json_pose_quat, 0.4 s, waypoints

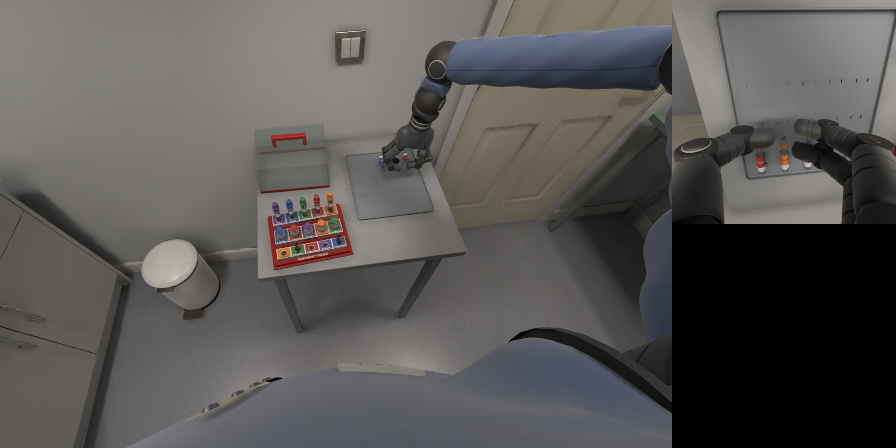R 800 -332 912, 5 8 -100, 11 99 9, 20, tips 0 -22 159, 15 20 160, -15 20 160. Base. Head -8 57. Camera 127 -18 1679, 53 -7 -84, -14 -99 0
{"arm": {"position": [0.800, -0.332, 0.912], "rotation": [0.022, 0.056, 0.997, 0.042], "gripper": 0.020, "thumb": [0.000, -0.022, 0.159], "index": [0.015, 0.020, 0.160], "middle": [-0.015, 0.020, 0.160]}, "base": [0.000, 0.000, 0.000], "head": [-0.142, 1.000]}

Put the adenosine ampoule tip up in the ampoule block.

{"arm": {"position": [0.862, -0.371, 0.889], "rotation": [-0.002, 0.005, 1.000, 0.020], "middle": [-0.015, 0.021, 0.160]}, "head": [-0.142, 0.997]}
